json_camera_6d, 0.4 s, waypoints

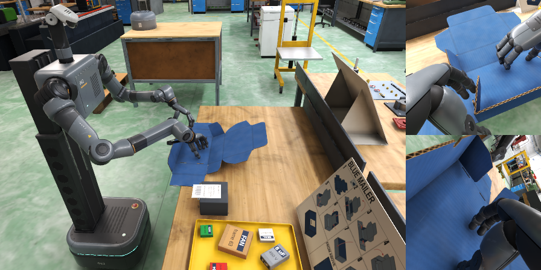R -16 86 1410, 39 79 47, 19 -57 80, 56, tips 17 10 123, 27 82 125, 6 83 124, -16 84 121. L -114 -47 1541, -1 99 15, -99 -3 12, 62, tips 17 -7 124, 27 -86 125, 6 -86 125, -16 -86 121. Base. Camera 843, -4 -85 -53
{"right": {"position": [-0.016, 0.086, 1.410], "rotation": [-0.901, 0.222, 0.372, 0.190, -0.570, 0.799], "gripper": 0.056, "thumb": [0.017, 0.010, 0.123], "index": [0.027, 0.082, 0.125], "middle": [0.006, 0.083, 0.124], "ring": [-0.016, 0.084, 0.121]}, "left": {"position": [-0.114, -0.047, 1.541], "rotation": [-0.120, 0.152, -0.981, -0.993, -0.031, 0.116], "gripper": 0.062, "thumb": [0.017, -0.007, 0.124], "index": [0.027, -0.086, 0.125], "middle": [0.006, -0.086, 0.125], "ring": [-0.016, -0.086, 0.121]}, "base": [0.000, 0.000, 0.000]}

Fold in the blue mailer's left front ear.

{"right": {"position": [-0.018, 0.106, 1.418], "rotation": [-0.908, 0.199, 0.369, 0.199, -0.571, 0.797], "gripper": 0.041, "thumb": [0.028, 0.013, 0.124], "index": [0.027, 0.078, 0.125], "middle": [0.006, 0.082, 0.125], "ring": [-0.016, 0.083, 0.120]}, "left": {"position": [-0.119, -0.036, 1.530], "rotation": [-0.119, 0.152, -0.981, -0.993, -0.034, 0.116], "gripper": 0.062, "thumb": [0.017, -0.008, 0.123], "index": [0.027, -0.087, 0.125], "middle": [0.006, -0.086, 0.125], "ring": [-0.017, -0.087, 0.121]}, "base": [0.000, 0.000, 0.000]}
